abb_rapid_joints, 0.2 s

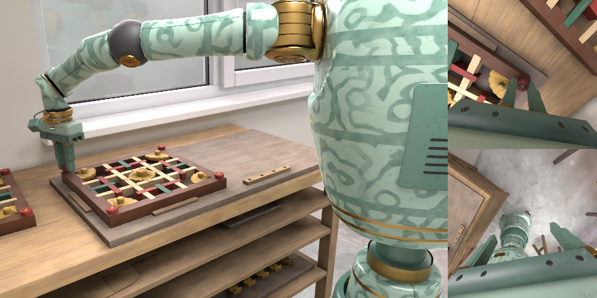R joints 113 47 -83 131 -111 119 -134, 346 -167 304, 0 0 -100, 0 -100 0, 110. L joints 79 88 -111 40 145 -76 -61, 236 786 66, 1 0 -100, 46 89 0, 22. Torso joints 307. Base. Camera -698 349 438, 94 2 -33, 2 -100 -1
T_ROB_R: MoveAbsJ [113.1,46.7,-83.0,131.0,-111.1,119.4,-134.5], vmax, fine, tool0;
T_ROB_R: g_MoveTo 110.0;
T_ROB_L: MoveAbsJ [79.1,88.3,-111.3,40.4,144.6,-76.1,-61.4], vmax, fine, tool0;
T_ROB_L: g_MoveTo 22.0;
Set_torso [307.1];
Set_base [0.0,0.0,0.0];

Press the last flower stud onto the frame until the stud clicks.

T_ROB_L: MoveAbsJ [78.4,87.9,-111.7,39.9,145.4,-75.6,-62.0], vmax, fine, tool0;
T_ROB_L: g_MoveTo 0.0;
Set_base [0.1,0.0,0.0];
